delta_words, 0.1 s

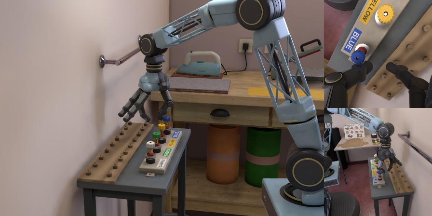R -28 523 1657, 1 100 0, -94 0 -35, 27, tips 0 -23 174, 30 122 160, 0 28 178, -30 124 157. Camera 607, 0 28 96, 100 0 0

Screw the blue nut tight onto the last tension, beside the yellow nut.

R right 23 down 1 away 7 tipaway 0 open 7t500492502i500504496m500500500r500499501
